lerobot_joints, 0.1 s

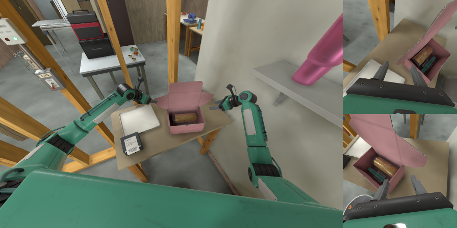R joints 32 18 -8 83 56 -83 -47, 714 -216 1026, 36 61 -71, 85 -53 -2, 62. L joints 39 43 -41 103 54 -59 4, 683 207 1067, 57 -42 -71, -59 -80 0, 62. Torso joints 804. Base. Head 7 50. Camera 133 10 1590, 64 8 -77, 12 -99 0
{"right_j1.pos": 31.5, "right_j2.pos": 17.8, "right_j3.pos": -7.5, "right_j4.pos": 83.5, "right_j5.pos": 55.9, "right_j6.pos": -83.3, "right_j7.pos": -46.6, "right_grip.pos": 56, "left_j1.pos": 38.7, "left_j2.pos": 42.7, "left_j3.pos": -41.1, "left_j4.pos": 102.5, "left_j5.pos": 54.0, "left_j6.pos": -59.2, "left_j7.pos": 3.5, "left_grip.pos": 57, "t1.pos": 803.7, "forward.pos": 0.0, "left.pos": 0.0, "turn_left.pos": 0.0, "pan.pos": 6.8, "tilt.pos": 49.7}

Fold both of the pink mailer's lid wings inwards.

{"right_j1.pos": 38.2, "right_j2.pos": 17.5, "right_j3.pos": -6.9, "right_j4.pos": 73.5, "right_j5.pos": 60.6, "right_j6.pos": -83.0, "right_j7.pos": -54.2, "right_grip.pos": 56, "left_j1.pos": 38.7, "left_j2.pos": 42.8, "left_j3.pos": -41.1, "left_j4.pos": 102.6, "left_j5.pos": 54.1, "left_j6.pos": -59.2, "left_j7.pos": 3.5, "left_grip.pos": 57, "t1.pos": 803.6, "forward.pos": 0.0, "left.pos": -0.1, "turn_left.pos": 0.0, "pan.pos": 6.7, "tilt.pos": 49.7}
